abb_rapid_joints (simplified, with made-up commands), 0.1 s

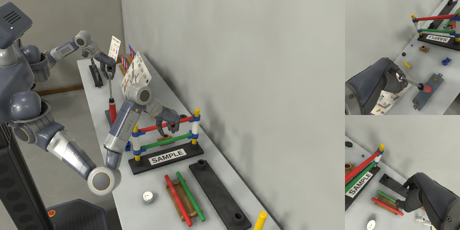R joints 45 68 -45 98 47 -102 24, 541 -271 344, 0 0 -100, 100 -1 0, 17, tips 15 24 124, 15 70 125, 6 44 74, -10 40 66, -22 39 59. L joints 81 77 -62 116 83 -85 10, 420 295 329, -1 1 -100, -94 34 1, 0, tips 16 -36 124, 17 -57 126, 6 -45 63, -11 -43 56, -22 -42 51. Torso joints 600. Base. Camera 238 -1019 1012, 32 74 -59, 93 -38 2
T_ROB_R: MoveAbsJ [45.5,68.3,-44.7,97.6,46.9,-102.0,24.0], v10, fine, tool0;
T_ROB_R: g_MoveTo 17.4;
T_ROB_R: Set_thumb [15.1,24.3,124.5];
T_ROB_R: Set_index [14.8,69.7,125.5];
T_ROB_R: Set_middle [6.5,43.8,74.2];
T_ROB_R: Set_ring [-9.8,39.8,65.9];
T_ROB_R: Set_little [-21.7,39.3,59.4];
T_ROB_L: MoveAbsJ [80.7,77.1,-61.7,115.9,82.7,-85.0,10.3], v10, fine, tool0;
T_ROB_L: g_MoveTo 0.0;
T_ROB_L: Set_thumb [15.6,-36.4,124.4];
T_ROB_L: Set_index [16.5,-57.4,126.0];
T_ROB_L: Set_middle [6.5,-44.8,63.2];
T_ROB_L: Set_ring [-10.5,-42.5,55.9];
T_ROB_L: Set_little [-22.1,-41.9,51.0];
Set_torso [599.6];
Set_base [0.0,0.0,0.0];

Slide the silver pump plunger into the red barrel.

T_ROB_R: MoveAbsJ [45.5,68.1,-44.9,97.7,46.8,-101.9,24.0], v10, fine, tool0;
T_ROB_R: g_MoveTo 16.9;
T_ROB_R: Set_thumb [14.5,23.7,124.6];
T_ROB_R: Set_index [14.6,69.4,125.5];
T_ROB_R: Set_middle [6.4,44.0,74.3];
T_ROB_R: Set_ring [-9.9,39.8,65.9];
T_ROB_R: Set_little [-21.5,39.0,58.5];
T_ROB_L: MoveAbsJ [81.3,76.7,-63.1,116.4,82.0,-83.8,10.2], v60, fine, tool0;
T_ROB_L: Set_thumb [18.0,-53.5,118.3];
T_ROB_L: Set_index [19.2,-38.9,118.8];
T_ROB_L: Set_middle [6.5,-44.9,63.1];
T_ROB_L: Set_ring [-10.7,-42.7,55.5];
T_ROB_L: Set_little [-21.7,-41.9,51.1];
Set_torso [600.9];
Set_base [-0.1,-0.1,0.0];
